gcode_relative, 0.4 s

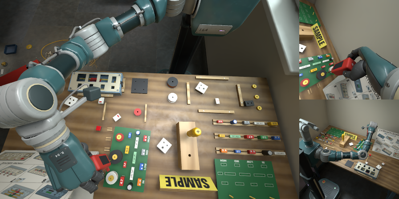R 639 -368 275, 19 -4 -98, 80 58 13, 36, tips 15 20 125, 23 70 126, 6 71 126, -10 43 56, -22 42 51. Base. Camera 583 -226 667, -33 -1 -95, -5 100 1

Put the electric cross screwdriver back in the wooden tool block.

G91 G1 X-7.1 Y79.6 Z9.6 A-0.3 B0.8 C14.5 S21.0
